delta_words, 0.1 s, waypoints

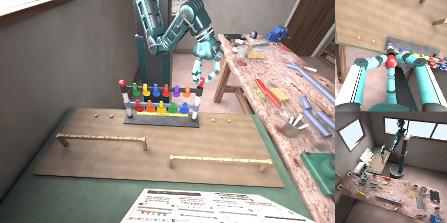R 142 344 533, -2 99 -13, -95 2 32, 23, tips 0 -20 152, 18 10 152, -17 10 152. Base. Camera 612, 0 71 71, 100 -1 0

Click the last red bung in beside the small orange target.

R down 14 near 1 tipaway 0 close 15t500511495i483493492m518493491 B501500500
